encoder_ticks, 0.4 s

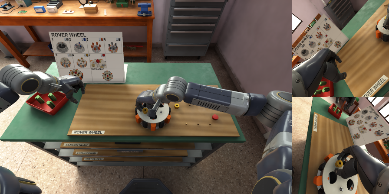R joints 33 72 -97 100 61 -51 16, 451 4 94, -1 -1 -100, 56 83 -2, 30, tips 15 24 125, 23 68 125, 6 69 126, -10 40 64, -21 39 58. L joints 79 83 -90 109 72 -57 18, 474 296 174, 0 0 -100, -96 26 0, 23, tips 15 -20 125, 15 -73 126, 7 -44 74, -10 -40 66, -21 -39 60. Torso joints 604. Base. Head 0 52. Camera 108 1 639, 61 0 -79, 0 -100 0
2426,2871,942,3191,2747,1464,2234,30,15,24,125,23,68,125,6,69,126,-10,40,64,-21,39,58,2948,2989,1024,3292,2870,1403,2251,23,15,-20,125,15,-73,126,7,-44,74,-10,-40,66,-21,-39,60,604,0,0,2048,2049,2640

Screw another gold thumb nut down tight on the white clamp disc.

2384,2872,1002,3018,3148,1389,1557,30,15,24,125,23,68,126,6,69,125,-10,40,66,-21,39,60,2948,2990,1024,3293,2870,1403,2251,23,15,-20,125,14,-73,126,6,-43,74,-10,-40,66,-21,-39,60,604,0,0,2048,2050,2639
